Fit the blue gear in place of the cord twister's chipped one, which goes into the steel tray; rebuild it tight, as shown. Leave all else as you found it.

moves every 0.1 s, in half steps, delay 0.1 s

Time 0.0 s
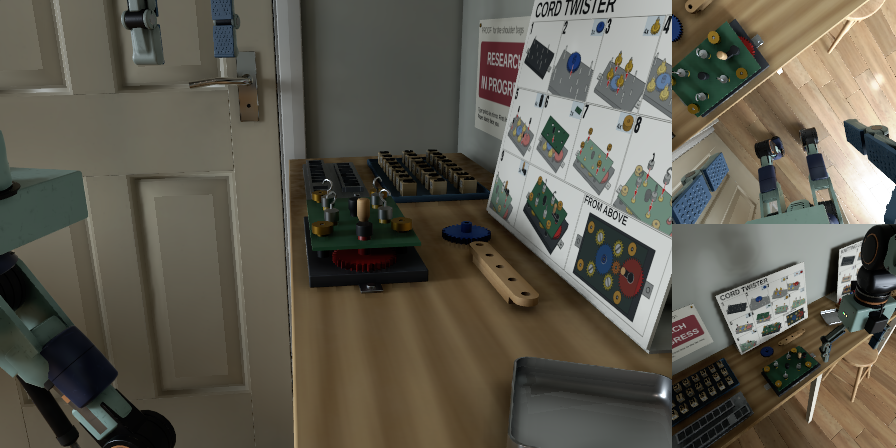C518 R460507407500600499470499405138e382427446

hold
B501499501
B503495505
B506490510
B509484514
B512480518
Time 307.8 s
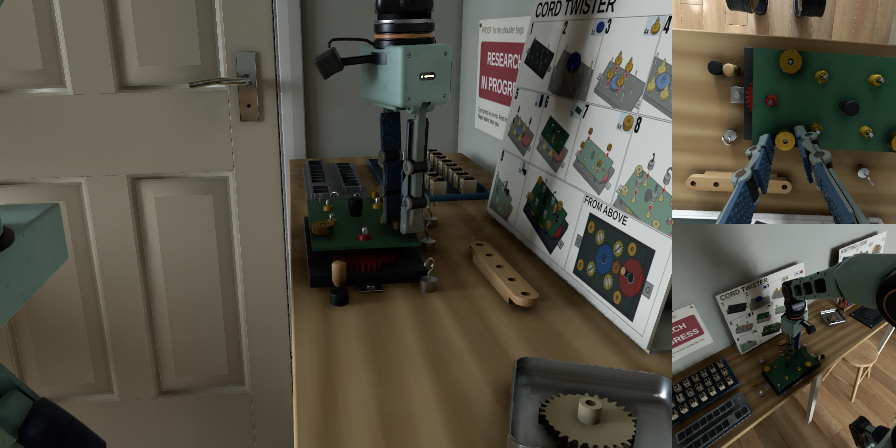C518 R515550417500600501461499592034e437440421

R500500500500476500500
R498500500500430500500
R500500500500400498500
R500500500500390498500
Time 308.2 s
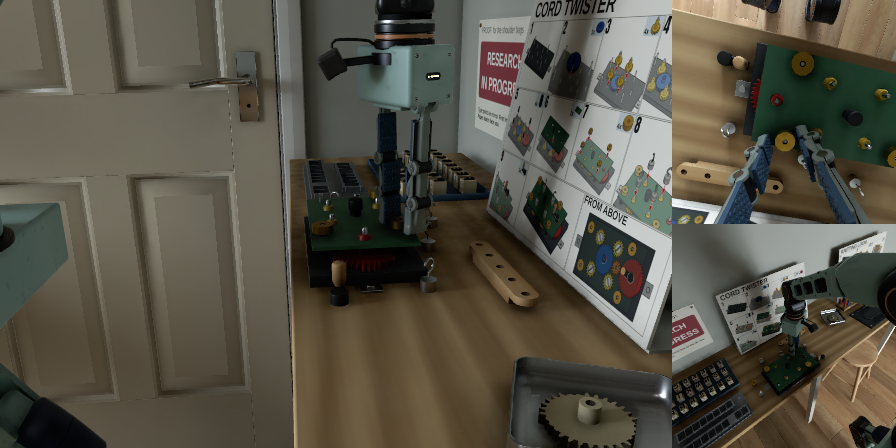C518 R515550417500600501440499580034e437440420

R500500500500388500500
R500500500500388500500
R500500500500390500500
R500500500500388500500
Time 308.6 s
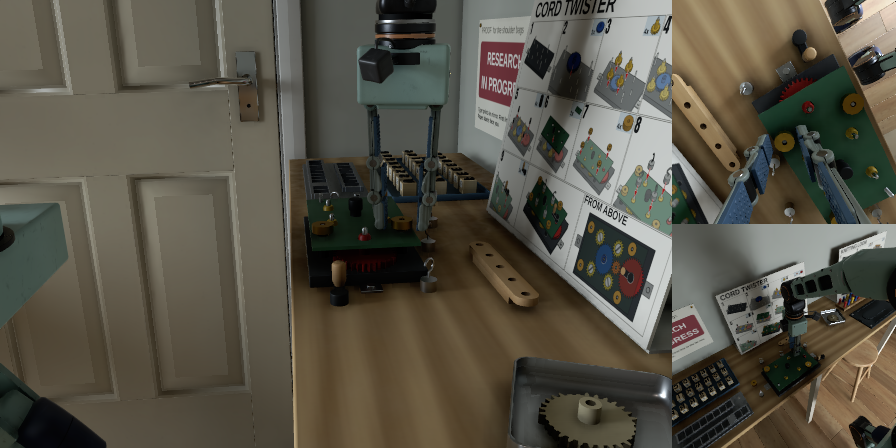C518 R515550417499600500400499509034e438439414

R500498500502390500500
R500500500502388500500
R500500500500390498500
R500500500500388498500
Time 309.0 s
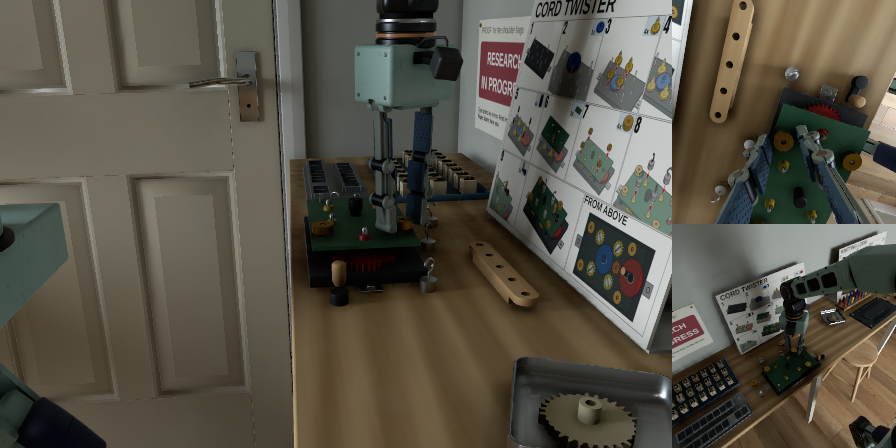C518 R515550417499600500428499431034e439439409

R498500500500388500500
R500500500500388500500
R500500500500390500500
R500500500500390500500
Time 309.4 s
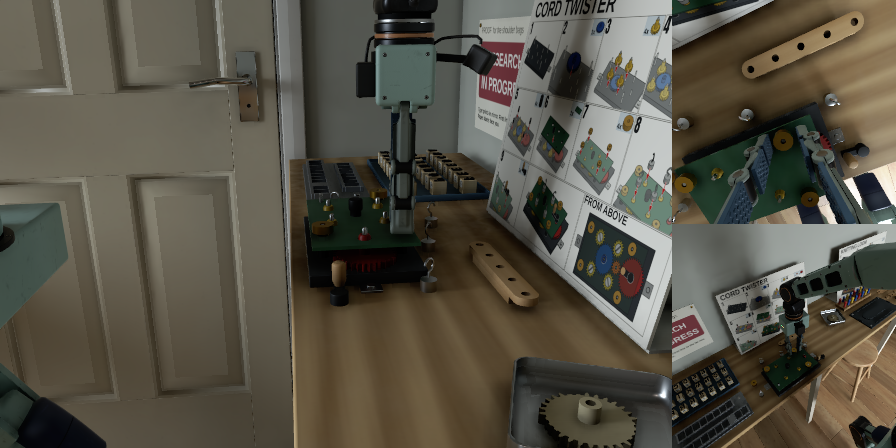C518 R515550417500600499504499400034e439438405

R498502500502390500500
R500502500502388500500
R500500500500388500500
R500500500500390500500
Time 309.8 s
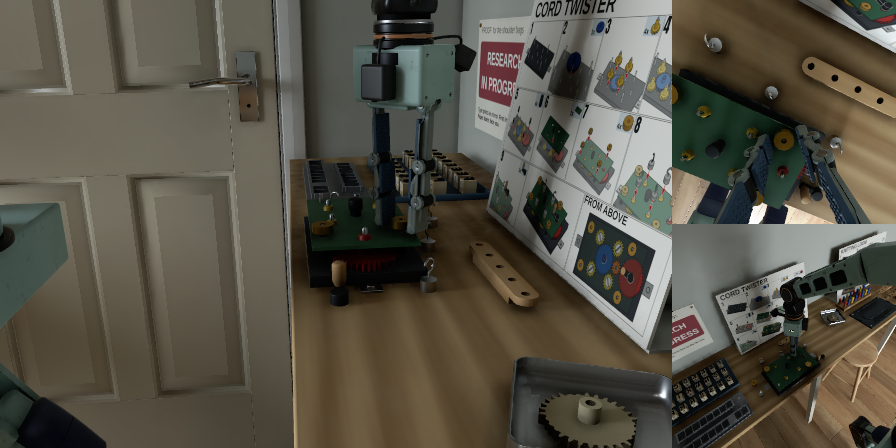C518 R515550417500600500578500437034e440438400

R500500500500390498500
R500500500502390498500
R500498500500390500500
R500500500500388500500
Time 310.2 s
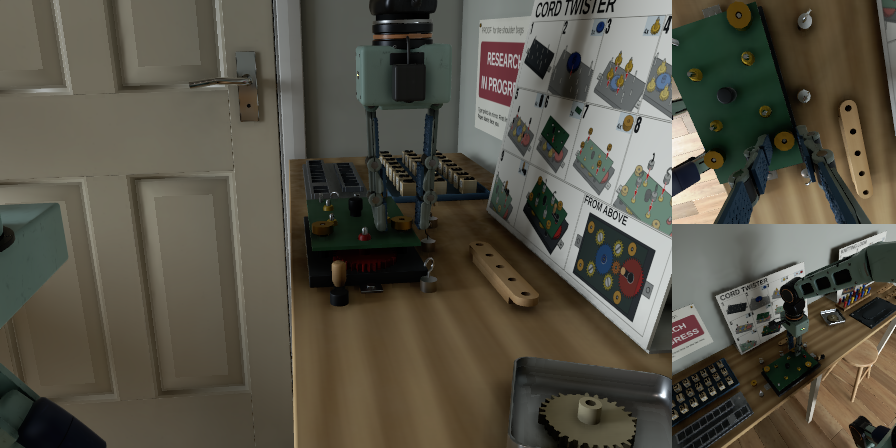C518 R515550417501600500599499515034e440439395

R500500500502388500500
R498500500502388500500
R500500500500412498479
R500500500500460500500
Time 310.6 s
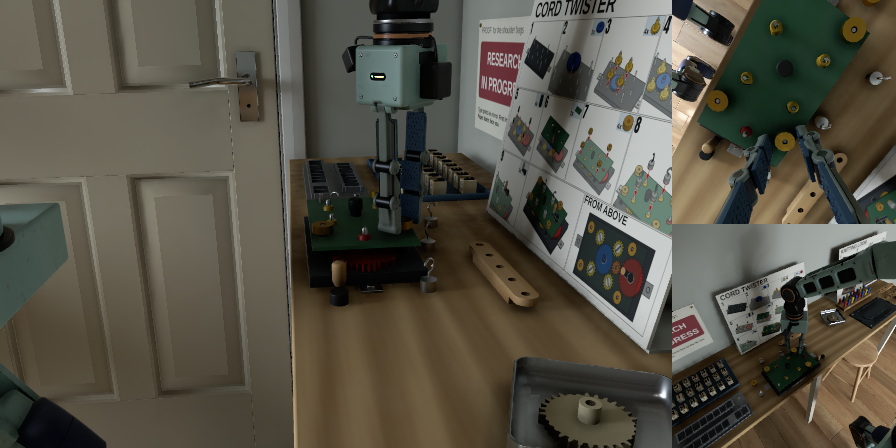C518 R515550417500600500553499585034e442440389

hold
hold
hold
hold
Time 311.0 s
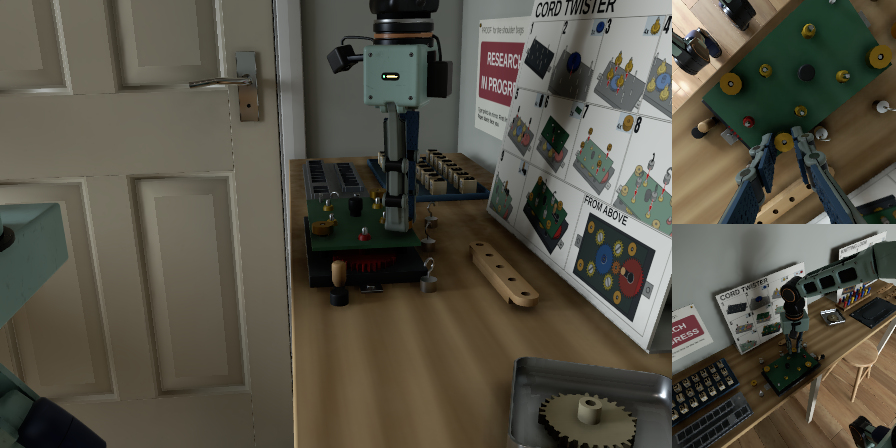C518 R515550418500600500537500593022e442440388

R500502498500526500500
R500502498500570500500
R500502498498602500500
R500502498498612500500
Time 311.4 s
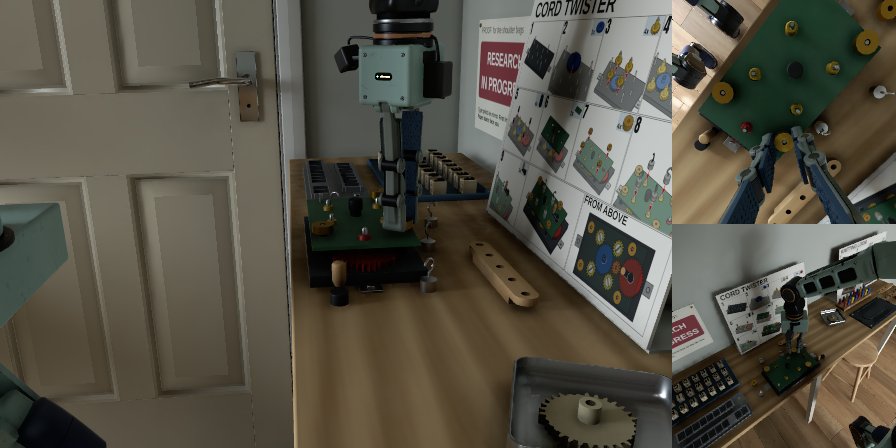C518 R515550418501600500566499575022e441439391

R500502498498612500500
R500502498498612502500
R500502496498612502500
R500502496498612502500
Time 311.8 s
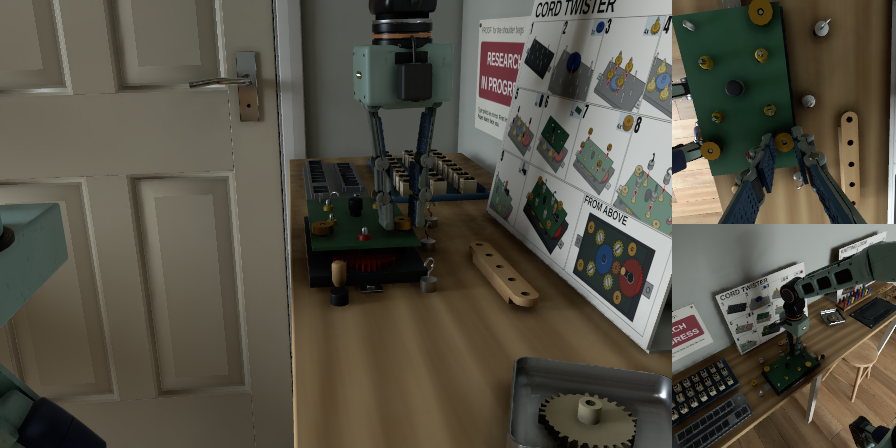C518 R515550418501600500599499511022e440439395

R498500496498610502500
R498500496498614502500
R498500496500614502500
R498500496500612502500
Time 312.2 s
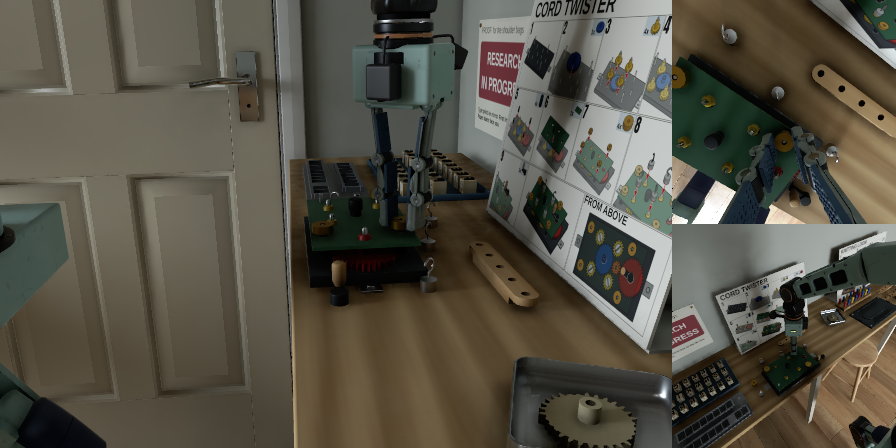C518 R515550418501600500574499433022e439438400

R498500498500612502500
R498500498500612504500
R498500498500612504500
R498500498500612502500
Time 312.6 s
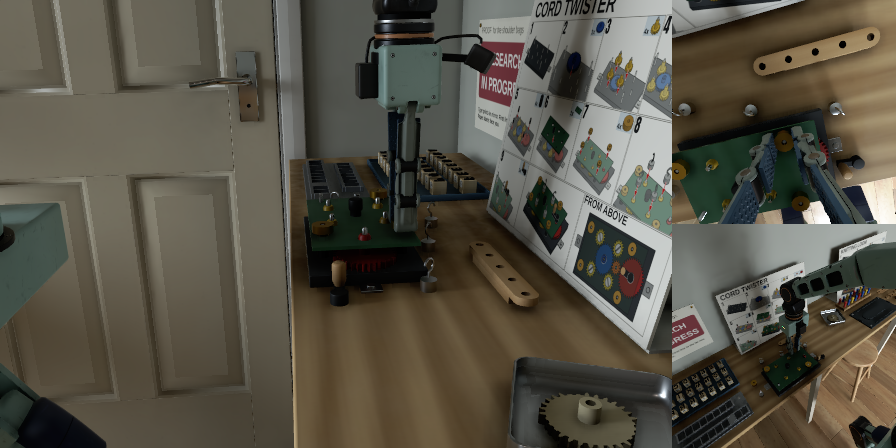C518 R515550418500600500488500401022e439438406

R498500498498614502500
R498500500498612502500
R498500500498610502500
R498500500500610502500
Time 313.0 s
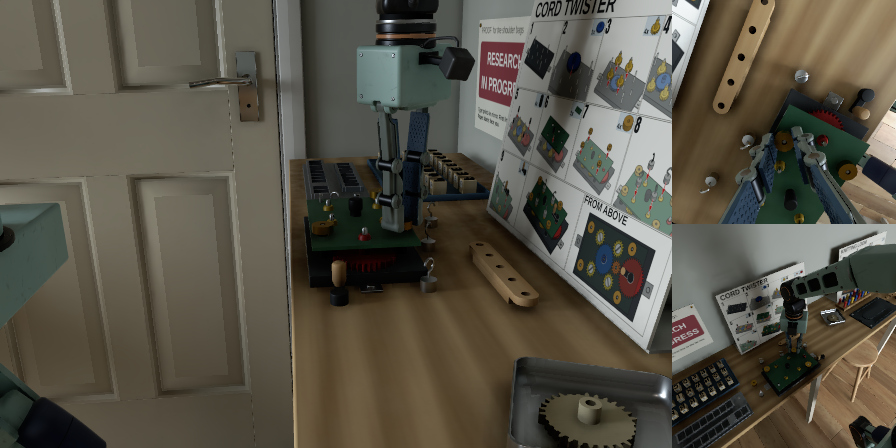C518 R515550417500600500424500435022e438438410

R498500500500612502500
R500500500498612502500
R500500500498612502500
R500500500500610502500
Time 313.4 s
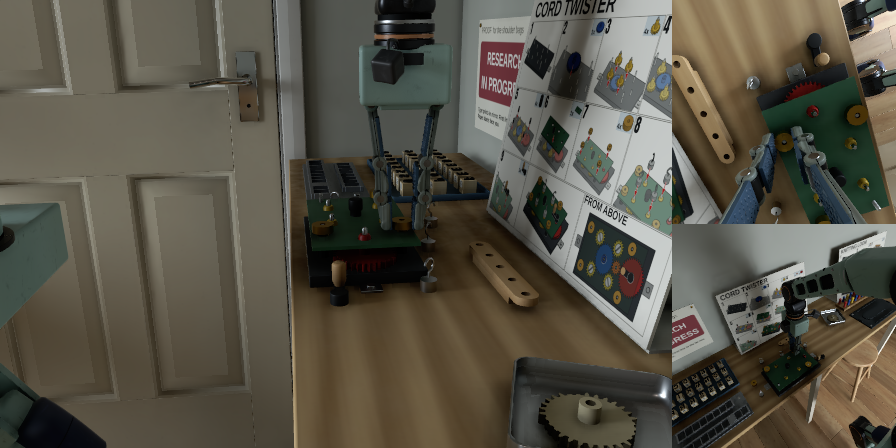C518 R515550417500600501401500514022e437439415

R500500500500612500500
R502500500500612502500
R502500500500588502500
R502500500500542500500
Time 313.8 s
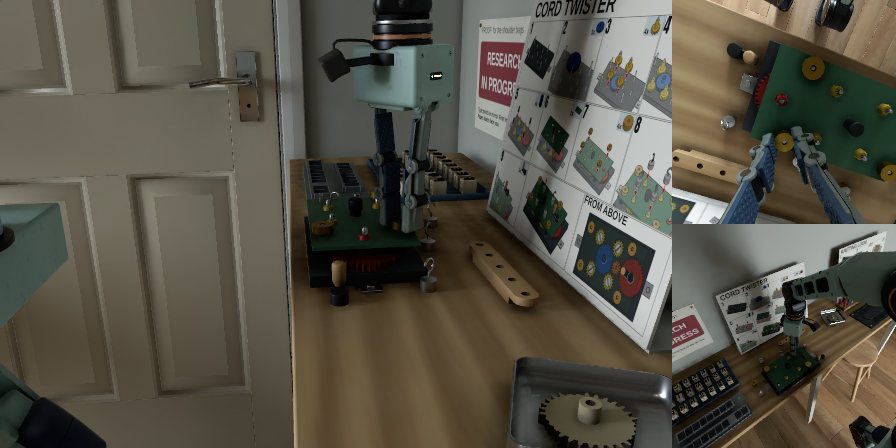C518 R515550417500600501445499583022e437440420

hold
hold
R502500500500498500512
hold
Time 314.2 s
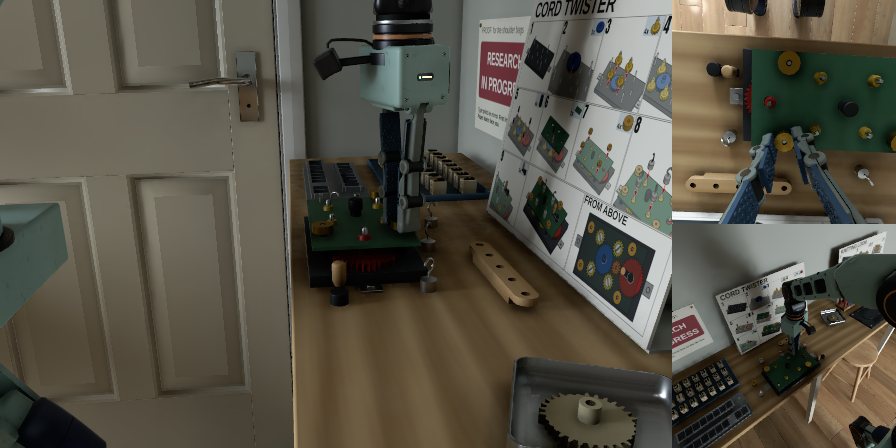C518 R515550417500600501461499592022e436440422

hold
hold
R500500500500492500500
R500500500500456500500
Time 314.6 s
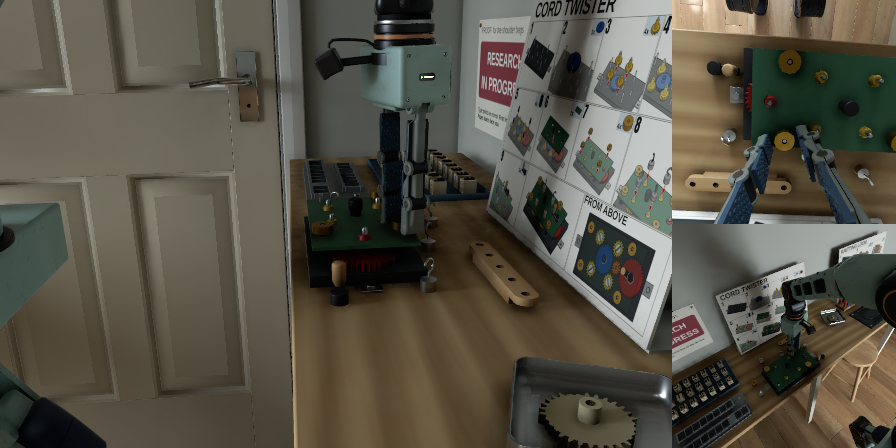C518 R515550417500600501461499592034e437440421

R500500500500418500500
R500500500500400498500
R500500500500398498500
R500500500500398500500
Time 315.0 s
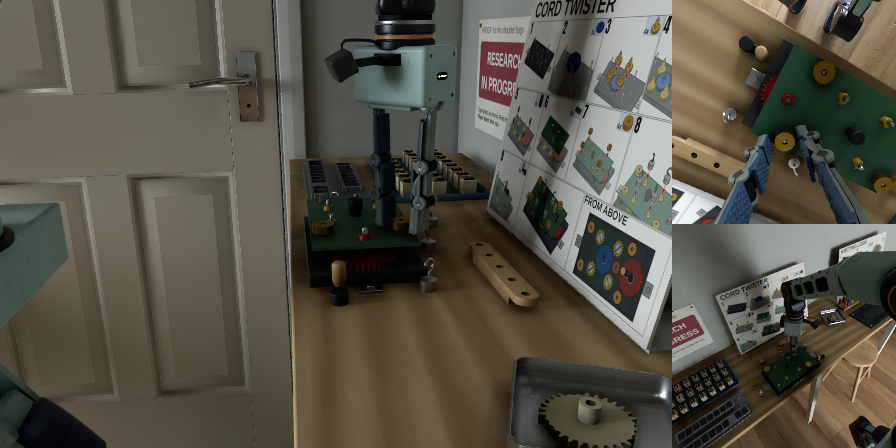C518 R515550417500600501420500560034e437439418

R500500500500398500500
R500500500500396500500
R500500500500398500500
R500500500502398500500
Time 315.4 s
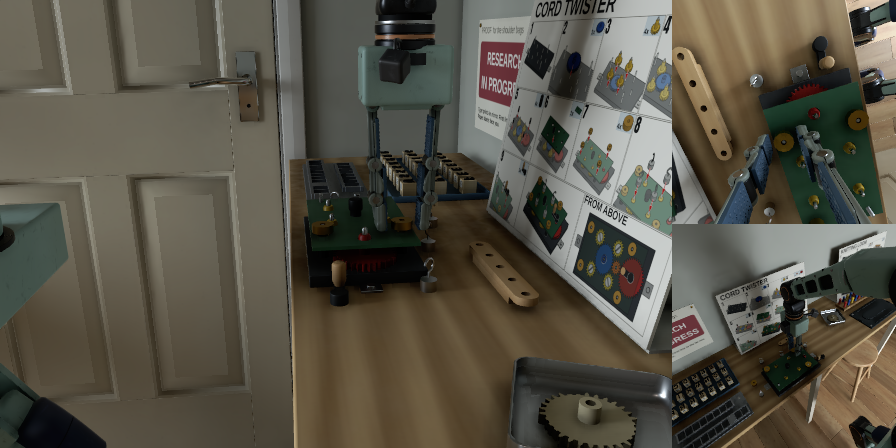C518 R515550417499600500401499486034e438439413

R500500500502398500500
R500500500500396498500
R500500500500396498500
R498500498500398500500
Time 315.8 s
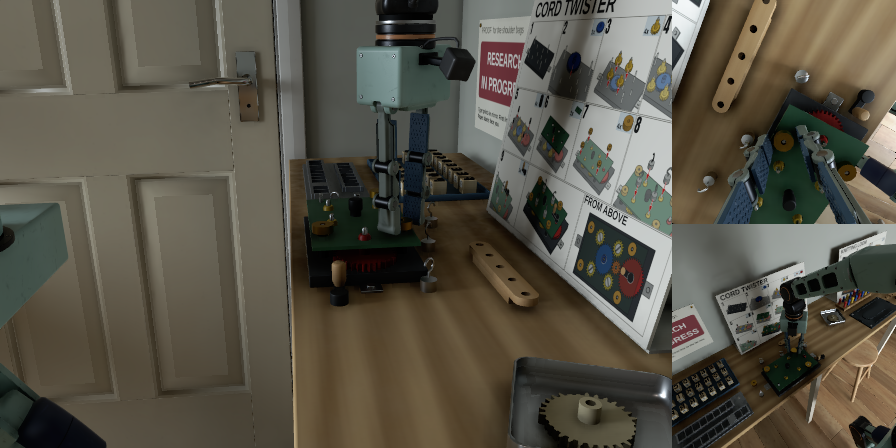C518 R515550418500600500440500420034e439438409

R500500498500396500500
R500500500500396500500
R500500500500400500500
R500500500500398500500
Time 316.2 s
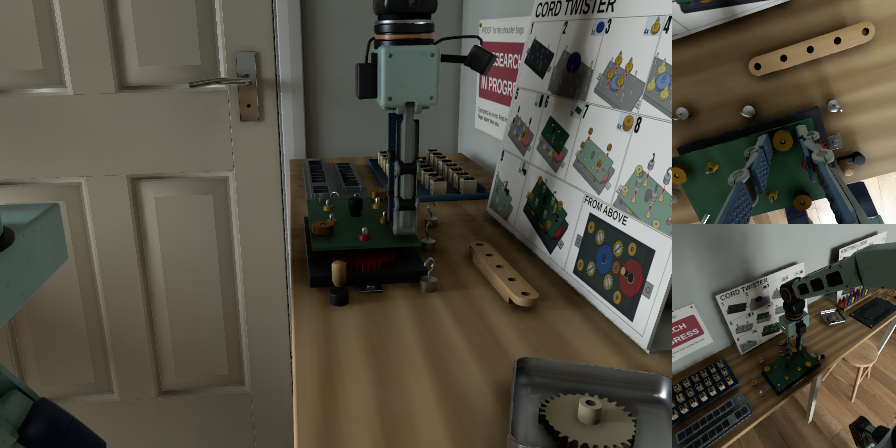C518 R515550417500600499523499403034e439438403

R500500500500396500500
R498500500500396500500
R500500500500406500500
R500500500502440500500
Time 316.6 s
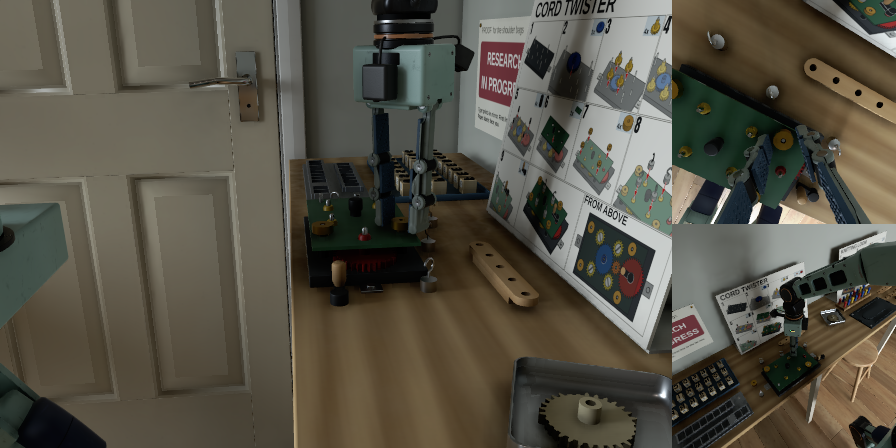C518 R515550417500600499580499440034e440438400

hold
R500500500500498500500
R500500502500500500479
hold
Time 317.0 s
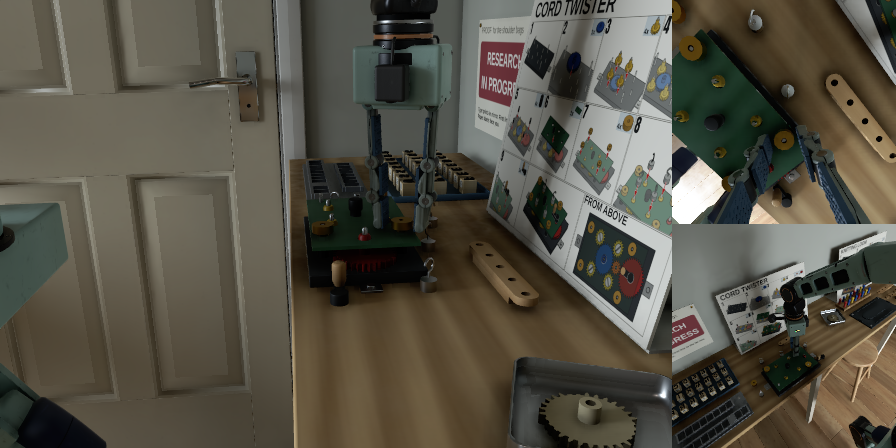C518 R515550417500600500593500463034e440438398

hold
hold
hold
hold
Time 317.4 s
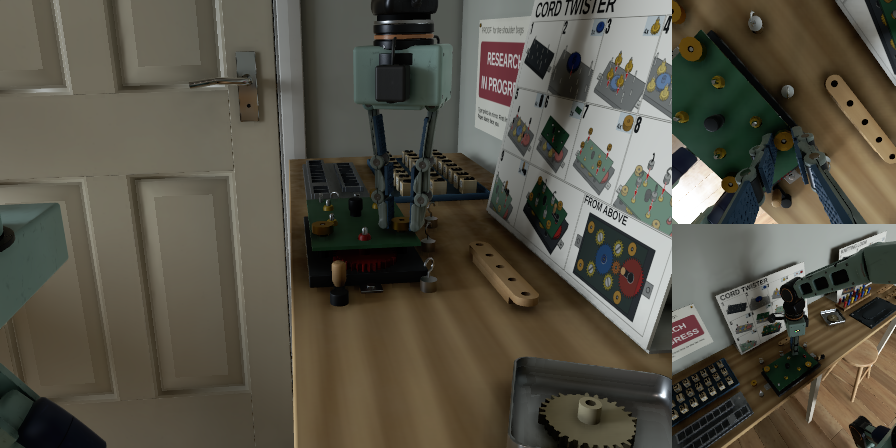C518 R515550417500600500593500463022e440438398

R498500500500508500500
R498500500500546500500
R500500500498586500500
R500500500498606502500
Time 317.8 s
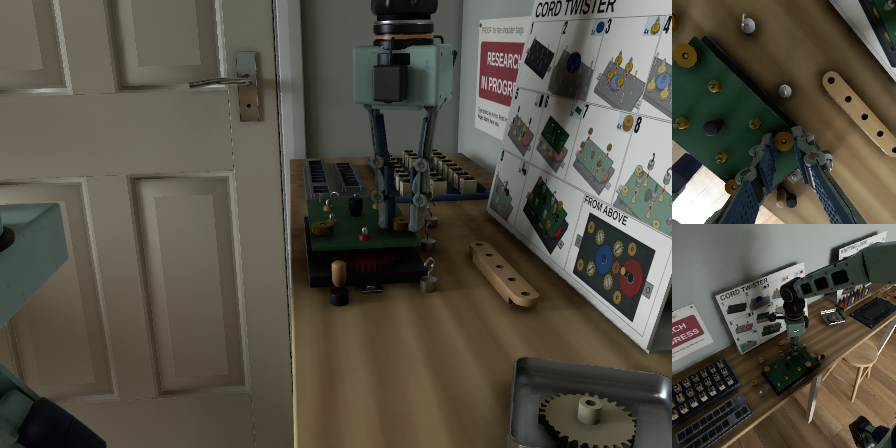C518 R515550417500600500587500450022e440438399

R500500498500608502500
R500500498500608500500
R500500498500608500500
R500500498500608502500
